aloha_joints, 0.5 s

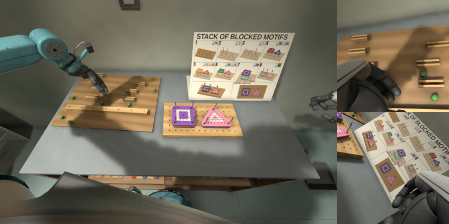R joints 79 71 -76 70 123 -56 -60, 556 -452 121, 8 9 -99, 71 69 12, 9, tips 18 30 107, 18 64 107, 7 43 74. L joints 99 78 -97 105 85 -68 76, 471 378 117, -20 -51 -83, -66 -56 50, 24, tips 15 -27 124, 24 -67 125, 6 -67 125. Torso joints 257. Base. Head 14 55. Camera 158 17 521, 56 14 -82, 24 -97 0
[1.721, 1.357, -1.701, 1.826, 1.485, -1.182, 1.329, 0.25, 0.015, -0.027, 0.124, 0.024, -0.067, 0.125, 0.006, -0.067, 0.125, 1.382, 1.235, -1.318, 1.216, 2.147, -0.971, -1.044, 0.10, 0.018, 0.030, 0.107, 0.018, 0.064, 0.107, 0.007, 0.043, 0.074, 0.257, 0.000, 0.000, 0.000, 0.244, 0.960]

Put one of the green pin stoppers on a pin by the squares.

[1.678, 1.522, -1.667, 1.752, 1.303, -1.041, 0.907, 0.25, 0.015, -0.027, 0.124, 0.023, -0.067, 0.125, 0.006, -0.066, 0.125, 1.383, 1.234, -1.318, 1.216, 2.146, -0.971, -1.044, 0.10, 0.018, 0.029, 0.107, 0.018, 0.064, 0.107, 0.007, 0.044, 0.073, 0.257, 0.000, 0.000, 0.000, 0.243, 0.960]
